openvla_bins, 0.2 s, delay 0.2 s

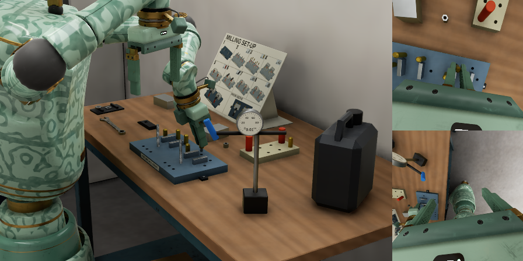R -83 -100 1350, 0 93 36, -63 28 -72, 110. L 14 28 1776, 27 84 47, 49 30 -82, 11. Base. Camera 716, -1 -94 -35

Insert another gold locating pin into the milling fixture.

128 128 128 128 128 128 255 127 132 129 128 128 128 1 128 128 128
